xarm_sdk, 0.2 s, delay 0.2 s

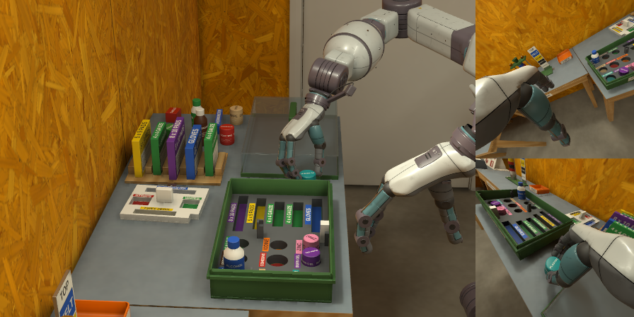R 615 -177 46, -14 31 -94, 92 38 -1, 38, tips 21 28 153, 30 89 154, 6 84 155. L 544 500 273, 0 0 -100, -100 0 0, 119, tips 21 14 152, 30 -130 154, 6 -130 154. Base. Camera 848 1505 913, -3 -90 -44, -100 5 -2
right.set_servo_cartesian([615.3, -177.1, 46.2, -179.6, -20.1, 112.3])
right.set_gripper_position(270)
right.move_thumb(21.4, 28.1, 153.4)
right.move_index(29.5, 88.5, 154.5)
right.move_middle(6.1, 84.0, 154.5)
left.set_servo_cartesian([543.6, 499.7, 273.1, 180.0, 0.0, -90.0])
left.set_gripper_position(850)
left.move_thumb(21.5, 13.6, 151.9)
left.move_index(29.9, -129.6, 153.6)
left.move_middle(5.8, -130.1, 154.5)
base.move(0.0, 0.0, 0.0)

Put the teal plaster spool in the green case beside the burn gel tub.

right.set_servo_cartesian([615.3, -177.1, 46.3, -179.6, -20.1, 112.3])
right.set_gripper_position(150)
right.move_thumb(21.5, 34.1, 152.8)
right.move_index(29.5, 85.7, 154.4)
right.move_middle(6.1, 84.2, 154.7)
left.set_servo_cartesian([543.6, 499.5, 273.1, 180.0, 0.0, -90.1])
base.move(-0.1, -0.1, 0.0)
